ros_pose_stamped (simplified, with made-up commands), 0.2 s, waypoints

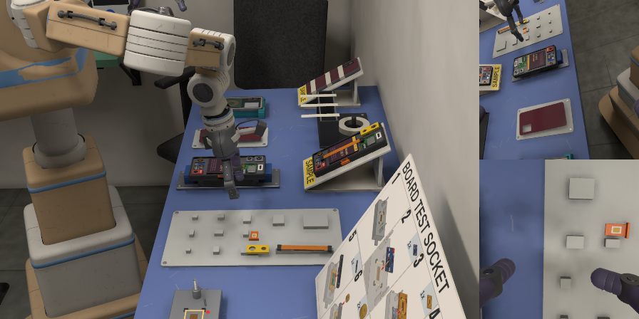R 320 -405 76, 15 -6 -99, -42 -91 -1, 64, tips 0 -47 146, 0 34 135. L 296 65 301, -10 -74 -67, -83 43 -35, 126, tips 0 75 146, 0 -74 147. Base. Camera -22 -1456 800, 27 81 -51, 93 -35 -6
right_pose: {position: {x: 0.3198, y: -0.4051, z: 0.0756}, orientation: {x: 0.974, y: -0.212, z: 0.082, w: 0.011}}
right_gripper: {position: 0.0639}
right_thumb: {thumb_x: 0.0000, thumb_y: -0.0469, thumb_z: 0.1460}
right_index: {index_x: 0.0000, index_y: 0.0337, index_z: 0.1352}
left_pose: {position: {x: 0.2965, y: 0.0653, z: 0.3014}, orientation: {x: 0.417, y: -0.812, z: 0.334, w: 0.233}}
left_gripper: {position: 0.1261}
left_thumb: {thumb_x: 0.0000, thumb_y: 0.0746, thumb_z: 0.1460}
left_index: {index_x: 0.0000, index_y: -0.0741, index_z: 0.1465}
base: {forward: 0.0000, left: 0.0000, turn_left: 0.000}

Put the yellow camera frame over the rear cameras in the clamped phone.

right_pose: {position: {x: 0.3153, y: -0.4550, z: 0.0688}, orientation: {x: 0.976, y: -0.213, z: 0.054, w: 0.010}}
right_gripper: {position: 0.0484}
right_thumb: {thumb_x: 0.0000, thumb_y: -0.0389, thumb_z: 0.1380}
right_index: {index_x: 0.0000, index_y: 0.0237, index_z: 0.1302}
left_pose: {position: {x: 0.2967, y: 0.0652, z: 0.3015}, orientation: {x: 0.417, y: -0.812, z: 0.335, w: 0.233}}
base: {forward: -0.0001, left: -0.0001, turn_left: 0.000}
